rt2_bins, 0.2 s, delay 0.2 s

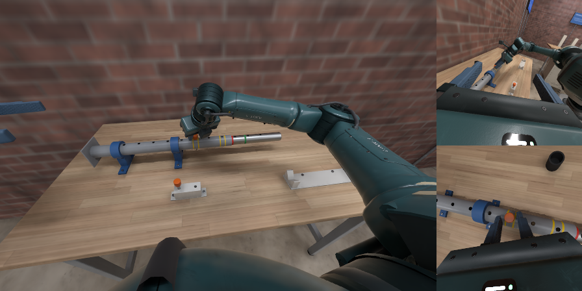R 543 -65 118, 53 16 -83, 28 -96 0, 31. L 443 262 294, 14 -99 -7, -99 -14 1, 110. Base. Camera 111 -24 433, 73 -22 -65, -28 -96 0

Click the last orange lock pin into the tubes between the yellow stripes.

0 97 138 131 128 128 143 175 128 128 128 128 128 128 0 128 128 128
